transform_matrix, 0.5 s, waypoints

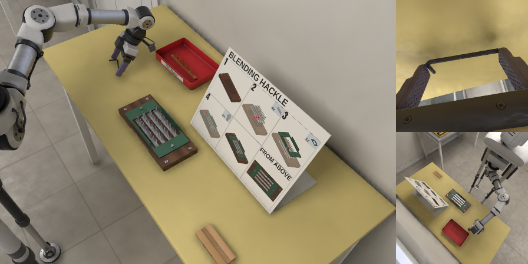R 700 287 27, -54 18 -82, -32 -95 0, 94. Base. Camera 298 -818 1008, 37 51 -78, 81 -58 0
matrix: 0.781 -0.316 -0.539 0.700 -0.258 -0.949 0.182 0.287 -0.569 -0.003 -0.822 0.027; gripper: 0.094
base: 0.000 0.000 0.000

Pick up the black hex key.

matrix: 0.774 -0.345 -0.532 0.690 -0.312 -0.937 0.154 0.264 -0.551 0.047 -0.833 0.103; gripper: 0.075
